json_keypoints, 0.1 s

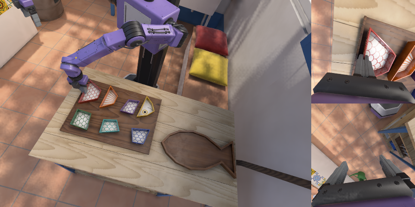R 506 -431 222, 0 0 -100, 0 100 0, 94. L 555 10 34, -7 11 -99, -50 85 13, 3. Base. Camera 808 563 879, -49 -20 -85, -62 76 19
{"right": {"points": [506.1, -430.4, 341.9, 506.2, -487.6, 222.0, 506.1, -373.6, 221.8]}, "left": {"points": [563.7, -3.2, 153.4, 549.1, 20.3, 36.0, 560.9, 0.3, 32.9]}, "base": [0.0, 0.0, 0.000]}

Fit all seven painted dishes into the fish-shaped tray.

{"right": {"points": [506.0, -430.3, 342.0, 506.1, -487.6, 222.1, 506.0, -373.6, 221.9]}, "left": {"points": [562.9, -3.1, 166.2, 549.2, 19.0, 48.6, 559.2, 1.9, 45.9]}}
